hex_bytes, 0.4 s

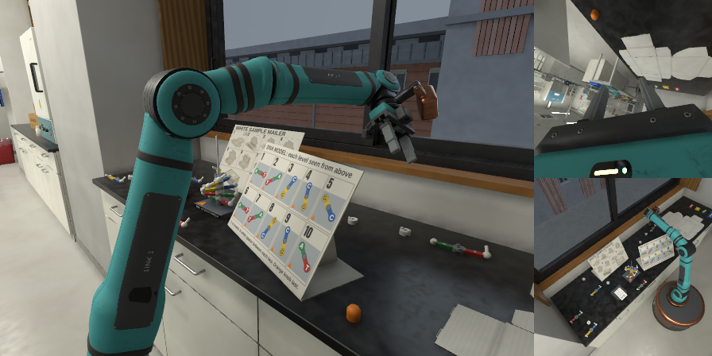R 315 144 689, 3 62 -78, 81 45 39, 54. Base. Camera 1231, 0 28 96, 100 1 0

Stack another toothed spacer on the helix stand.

A63B848727A1CFFB99824800800800
